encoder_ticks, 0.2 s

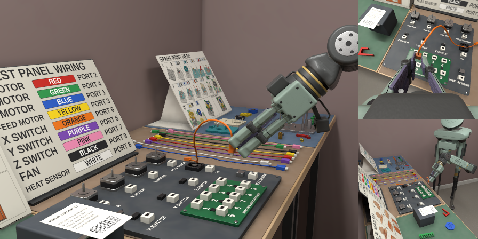R joints -68 86 63 115 -79 -74 -25, 795 39 998, 66 -27 -70, -37 -93 0, 13. Torso joints 599. Base. Camera 1078 705 1199, -23 -95 -22, -97 23 0
1278,3030,2768,3355,1145,1202,1769,13,599,0,0,2048

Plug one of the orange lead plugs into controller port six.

1264,2986,2829,3377,1198,1240,1767,6,601,0,0,2048
